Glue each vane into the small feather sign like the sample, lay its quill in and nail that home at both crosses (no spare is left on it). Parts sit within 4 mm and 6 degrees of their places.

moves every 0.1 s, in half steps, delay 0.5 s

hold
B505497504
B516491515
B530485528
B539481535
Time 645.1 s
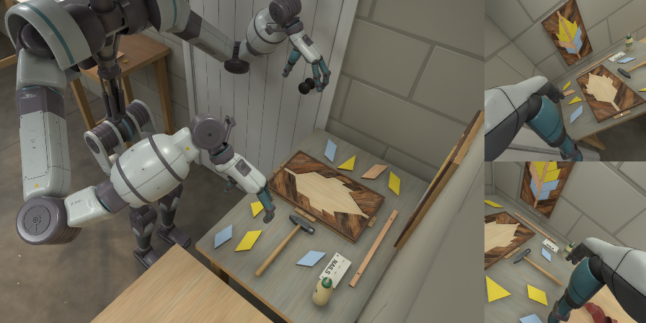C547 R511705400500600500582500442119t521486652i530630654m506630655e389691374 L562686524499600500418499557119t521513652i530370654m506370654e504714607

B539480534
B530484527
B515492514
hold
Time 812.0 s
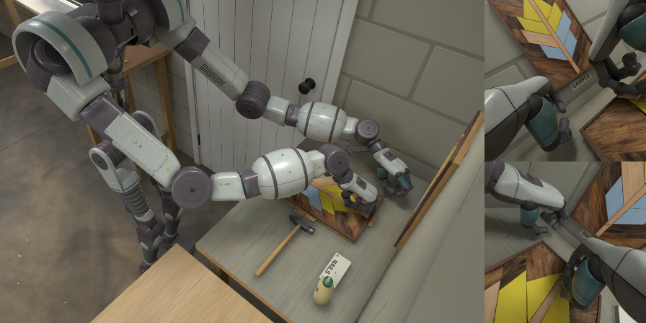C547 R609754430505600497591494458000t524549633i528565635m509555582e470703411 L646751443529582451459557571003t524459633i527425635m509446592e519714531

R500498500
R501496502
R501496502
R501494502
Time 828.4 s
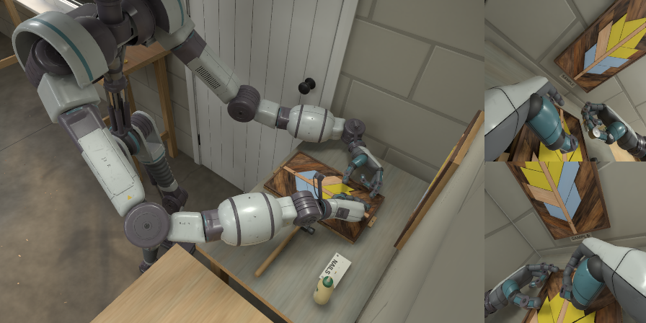C547 R603740431543553573586502449000t524549633i528566635m509555579e444706382 L610744447445519418416488553048t522488653i522393655m509446592e510723536

L492502488t500491500i501511500
L492500488t500490500i501511500
L493500490t500489500i501506500
L495498489t500496500i501506500
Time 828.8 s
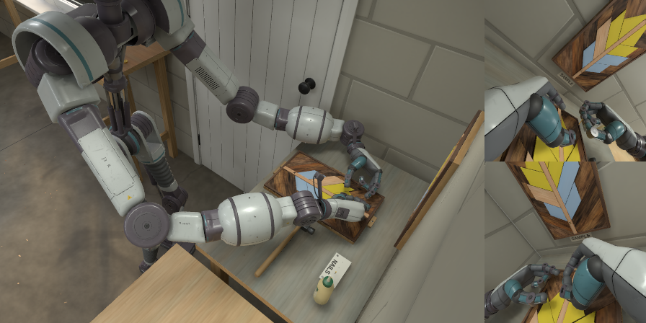C547 R603740431543553573586501449000t524549633i528566635m509555579e444706382 L609744445445519418416488553030t522476653i522407655m509446592e509724535

L495500489t500496500i501505500
L493500490t500498499i500503499
L493500492t501490497i501509497m500500498
L496500495t500499500i499500500m500500501
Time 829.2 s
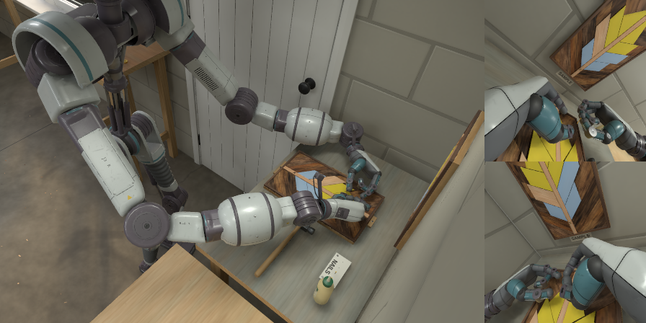C547 R603740431543553573586502449000t524549633i528566635m509555579e444706382 L608744442445519418416488553011t522465654i523421655m509446592e508725534

Lt500495499i501504499m500500499
Lt501490497i502510497m500500496
Lt501486495i502515495
L499500498t499508502i498491502m500500502
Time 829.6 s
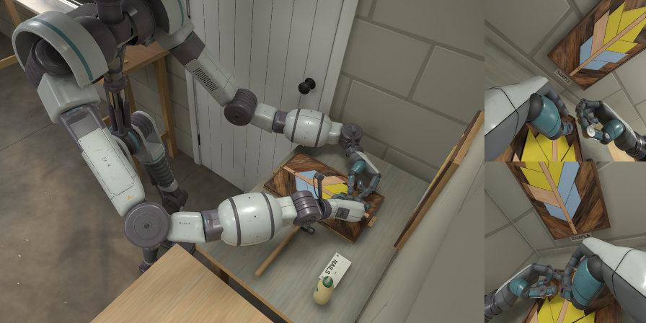C547 R603740431543553573586502449000t524549633i528566635m509555579e444706382 L606744440445519418416488553003t522459653i524426654m509446592e507726533

L493502492
L487504483m500500504
L484506480
L485502479
